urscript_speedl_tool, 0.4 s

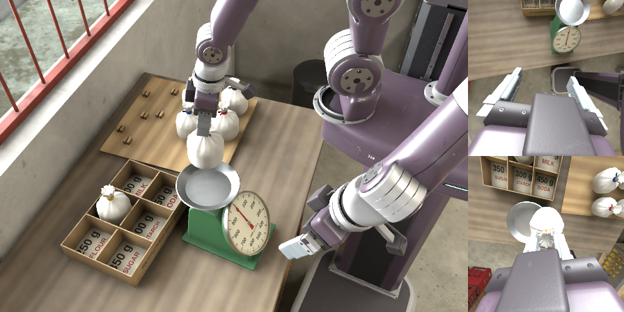R -75 739 748, -14 99 2, 4 -1 100, 30. L 118 665 421, -36 88 30, 63 0 77, 94. Base. Camera 1862, -1 75 66, 100 1 0

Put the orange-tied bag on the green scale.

speedl(in_tool([-0.018, -0.140, 0.048, 0.08, -0.01, -0.45]), a=5) # right
rq_move(254) # right
speedl(in_tool([-0.001, 0.000, 0.000, 0.00, 0.00, 0.00]), a=5) # left
rq_move(0) # left
set_base([0.000, 0.000, 0.000])
